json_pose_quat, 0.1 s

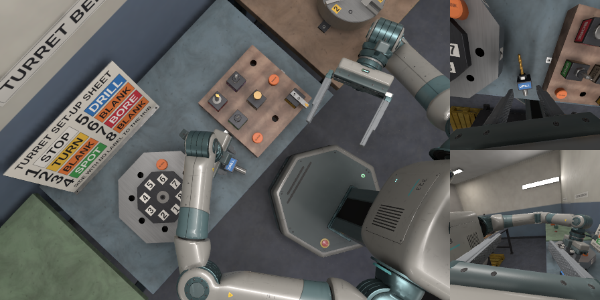R 368 -74 373, -6 100 -7, 95 4 -29, 128. L 559 122 102, -29 -2 -96, 11 -99 -1, 62. Camera 555 160 1221, 3 -6 -100, -86 -51 1
{"right": {"position": [0.368, -0.074, 0.373], "rotation": [0.561, -0.575, -0.452, -0.388], "gripper": 0.128}, "left": {"position": [0.559, 0.122, 0.102], "rotation": [0.003, 0.987, 0.056, -0.149], "gripper": 0.062}}

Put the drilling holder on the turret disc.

{"left": {"position": [0.563, 0.122, 0.094], "rotation": [0.008, 0.971, 0.050, -0.234]}}
